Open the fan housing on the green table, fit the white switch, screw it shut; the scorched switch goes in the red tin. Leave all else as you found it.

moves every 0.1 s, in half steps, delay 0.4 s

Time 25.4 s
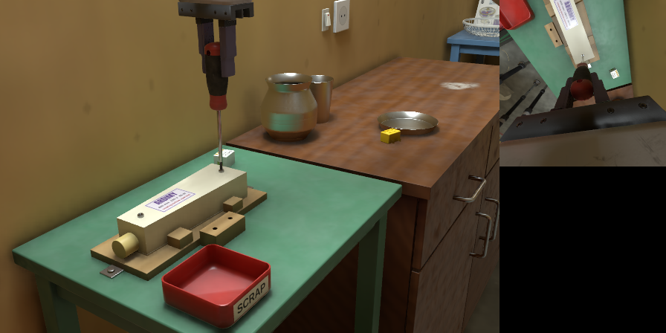C522 R487544453500600500427500568031e572498479

R494512504498382500500
R494512502498376500500
R494512502498374500500e494522506
R494512500498374500500
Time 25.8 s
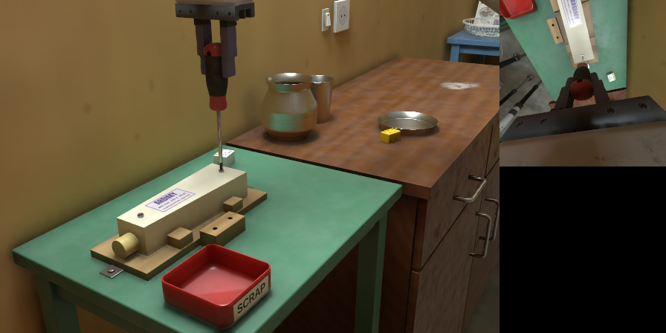C522 R486545453500600500415500552031e571502480

R494512500498376500500
R494512498498376500500
R494512498498376500500
R494512496498376500500
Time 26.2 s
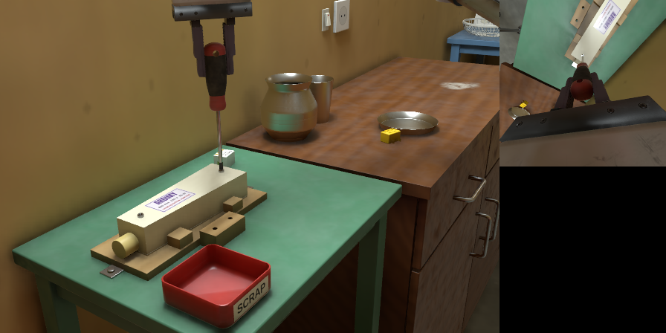C522 R485545453500600500405500469031e568507482

R496512496498374500500e492516502
R498512496498374500500e504494500
R500512496498376500500e504492500
R500512494500376500500
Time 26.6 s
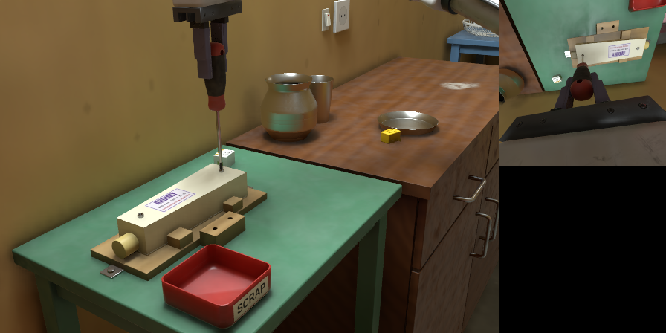C522 R484545453500600500461500408031e566511482

R500512494500376500500e500504502
R502512496498374500500e502500502
R502512498498376500500
R502512498500376500500e504506504
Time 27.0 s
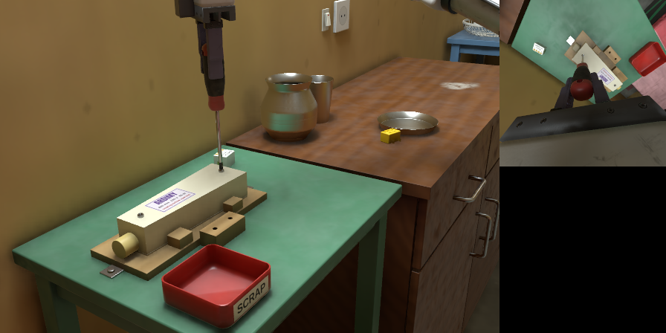C522 R484545451500600500554500416031e565512482

R502512498500376500500e504500502
R504512500500374500500e506508506
R504512502498374500500e506508506
R504512504498376500500e506500504
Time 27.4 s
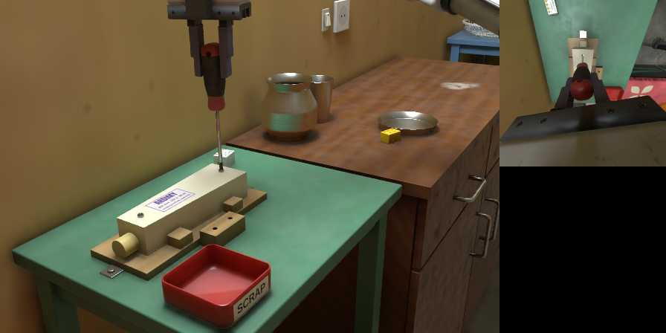C522 R485545451500600500597500476031e565512482

R502512504500376500500e506508506
R502512504500374500500e504512506
R502512506500374500500e506502504
R500512506498384500500e506504504
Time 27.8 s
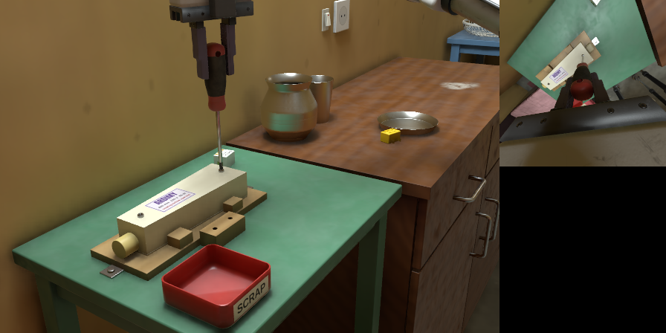C522 R486545451500600500575500566031e566511483

R500512504500424500500
R498512502500468500500
hold
hold
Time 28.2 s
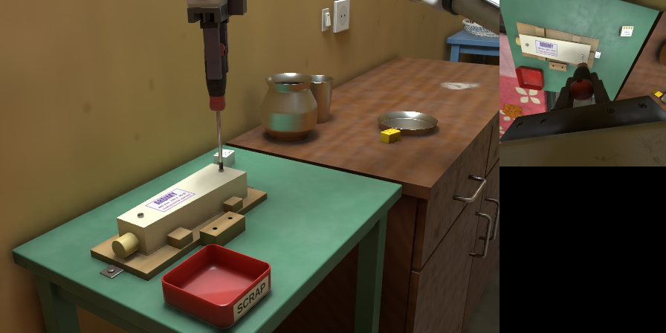C522 R487545451500600500509500600031e567512483

R500500502
R500490502500508500500
R500488500500548502500
R498492496500592502500
R498498496500618500500
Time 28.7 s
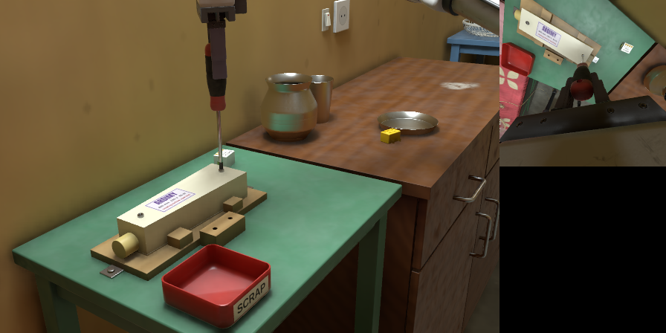C522 R487545452500600500486500599031e567512483

R496500496500624498500
R496500498500624500500
R496500498500624500500
R494500500500624500500
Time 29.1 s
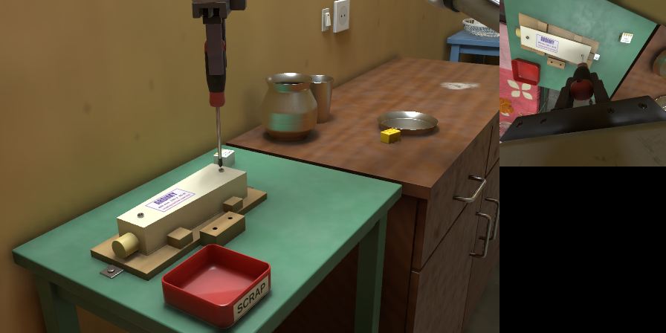C522 R487543451499600500517500599031e568510483

R494498500502624500500e500484492
R494500500502624500500
R496500502500624500500e498498498
R496500504500624500500e498504500
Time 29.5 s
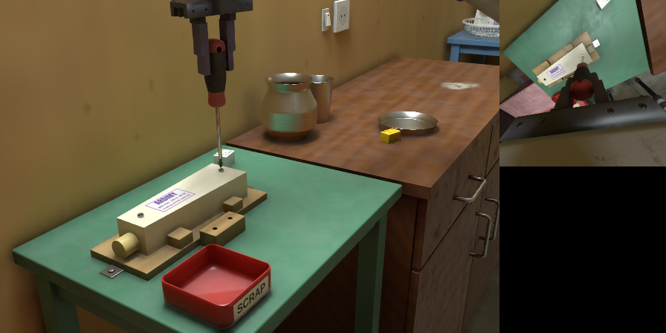C522 R486543451500600500591500541031e569503480

R496500506500624500500
R498500506502624500500e498500500
R500498506502624500500
R500500504500624500500e500506504
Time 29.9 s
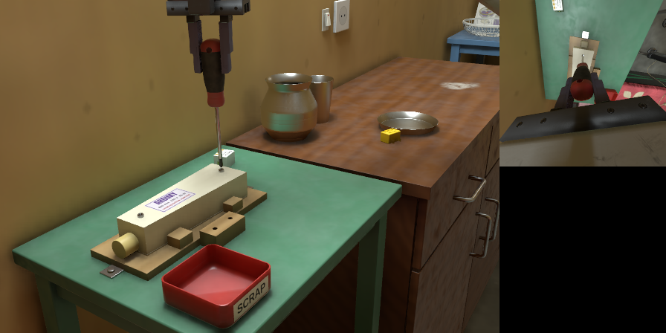C522 R485543451500600500594500467031e569501479

R502500506502624500500e502502502
R502500504500624500500e502506504
R504500506502624500500e504500502
R504500504500624500500
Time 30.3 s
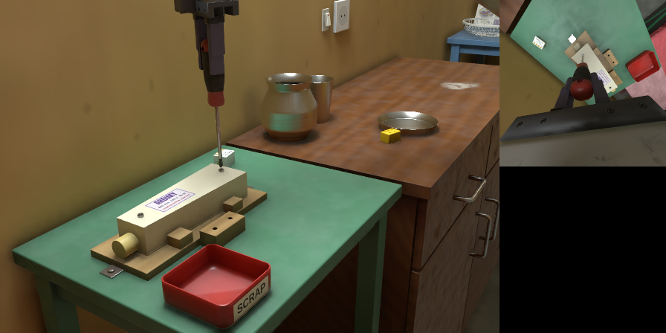C522 R484543452500600500526500403031e569501479

R506500502500624500500e502500502
R506500500500624500500
R506504500500616500500e500510506
R504502500500576498500e498514506
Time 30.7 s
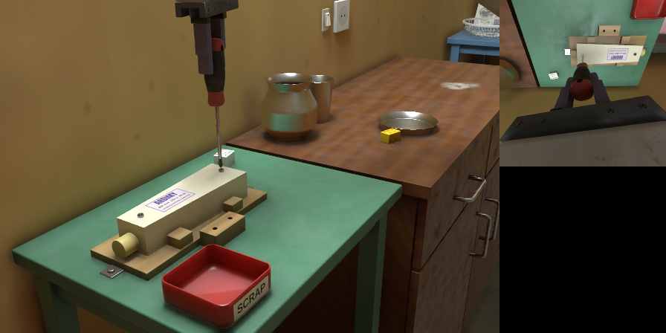C522 R485543453500600500443500418031e569501480

R502502500500532500500
hold
hold
R498508498
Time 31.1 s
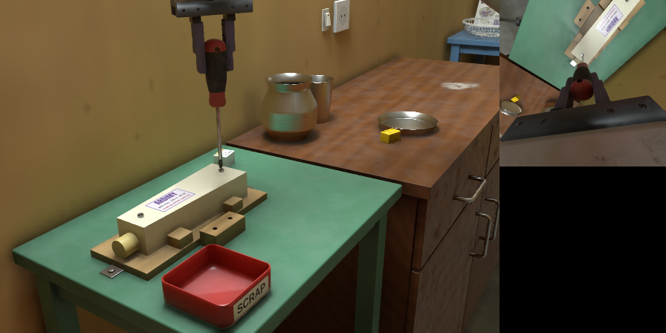C522 R486544453500600500401500486031e570503481

R498514498500492500500
R496512500500452500500
R494508500500408500500
R492508500500382500500
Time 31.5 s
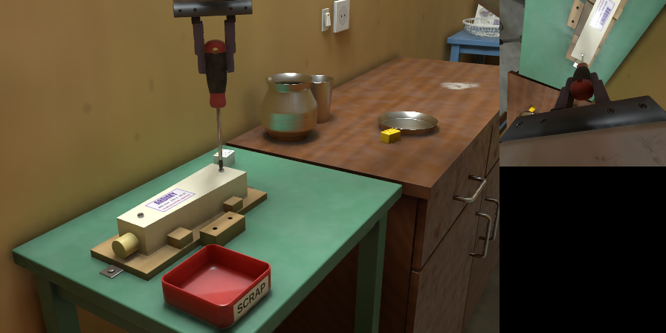C522 R486544453500600500400500492031e570503481

R494508500498374500500
R494508498498374500500
R496508498498374500500
R496508496500374500500
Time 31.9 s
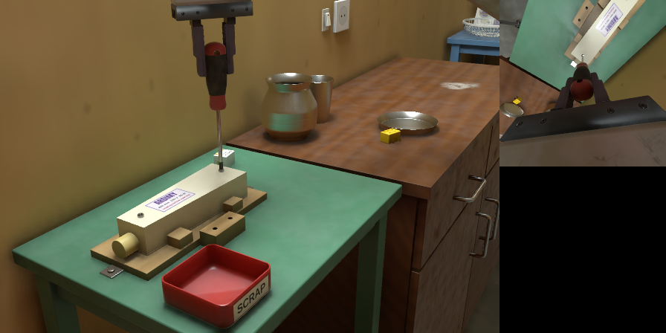C522 R485545453500600500412500453031e568507481

R498508496500374500500e496510502
R498508496500374500500e498504500
R500508496498374500500
R500508496500374500500e502502502
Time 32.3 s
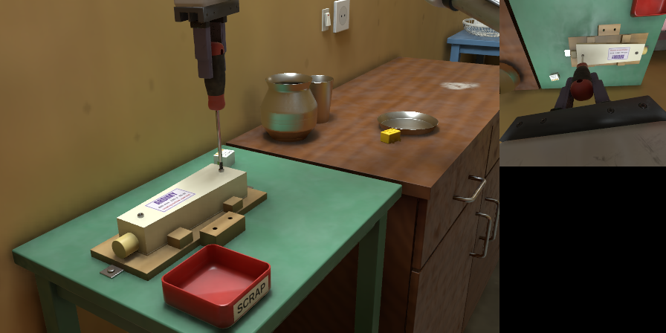C522 R484545453500600500469500405031e566510482

R502508496500374500500e506496502
R502508496500374500500
R504508498500374500500e504506504
R504508500500374500500e504498502
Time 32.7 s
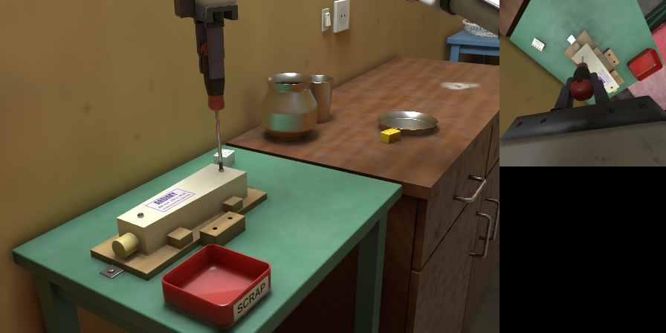C522 R484545451500600500552500415031e565512482

R504508500500374500500e508508506
R504508502500374500500e508500504
R504508504500374500500e508498504
R504508504500374500500e508506506
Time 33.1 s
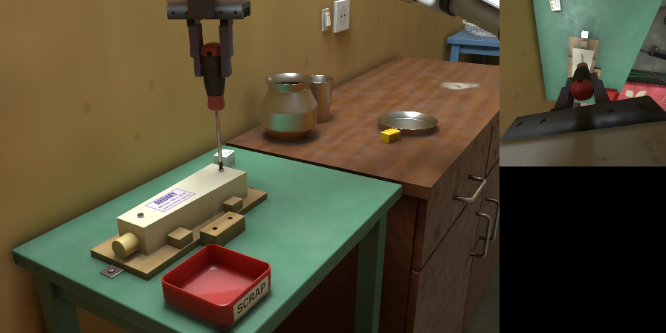C522 R485545450500600500600500496031e566512482

R504508504500374500500e508502504
R502508506500374500500e504500502
R502508506500382500500e502508504
R500508504500422500500
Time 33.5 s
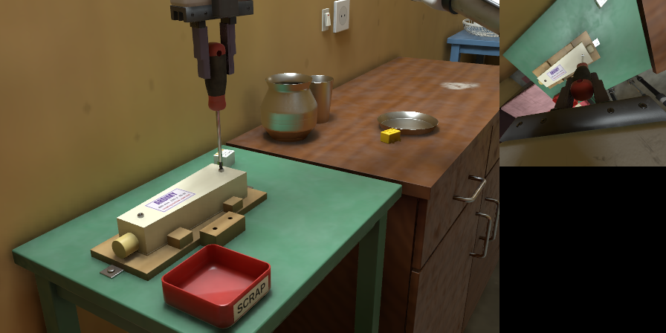C522 R486545451500600500575500566031e567511483

hold
hold
hold
R500500502
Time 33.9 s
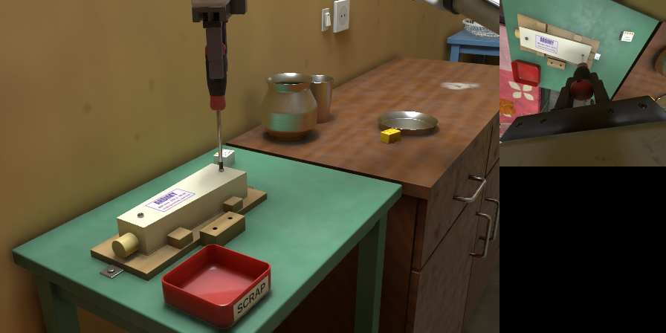C522 R487544451500600500500500600031e567512483

R500492502500506500500
R498490498500548500500
R498492496500592500500
R496496496502618500500
R496500496500624500500
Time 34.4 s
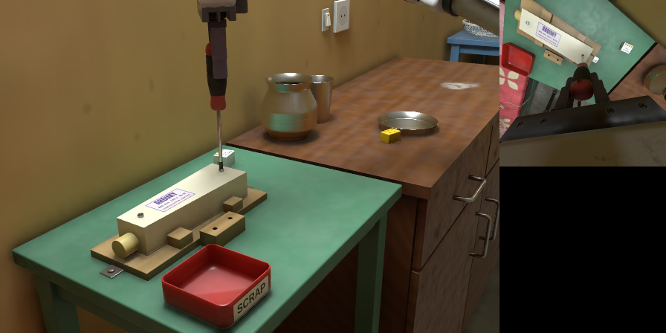C522 R487544452500600500486500599031e567512483

R494500496500624500500
R494500498500624500500
R494498500500624500500e509464486
R494500500500624500500e504478492
